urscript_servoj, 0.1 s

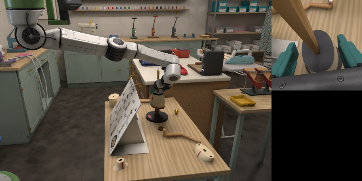R joints -19 79 118 18 -68 -86 68, 942 247 190, -19 70 -68, 96 26 0, 76. Torso joints 505. Base. Camera 633 -954 654, 13 93 -35, 99 -14 -1
servoj([-0.3366, 1.3810, 2.0510, 0.3152, -1.1821, -1.5035, 1.1820])
rq_move(50)
set_torso([0.505])
set_base([0.000, 0.000, 0.0000])

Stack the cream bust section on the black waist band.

servoj([-0.3402, 1.4290, 2.0400, 0.3940, -1.1842, -1.5623, 1.1482])
